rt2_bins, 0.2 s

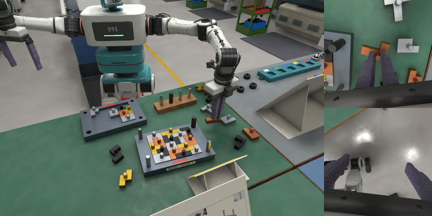R 360 -370 219, 0 0 -100, -26 -97 1, 128. L 574 463 77, 0 0 -100, -53 85 0, 13. Base. Camera 1211 238 638, -78 0 -63, 2 100 -2

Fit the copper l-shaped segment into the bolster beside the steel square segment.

0 128 128 128 128 128 128 0 128 127 148 128 128 128 255 128 128 128
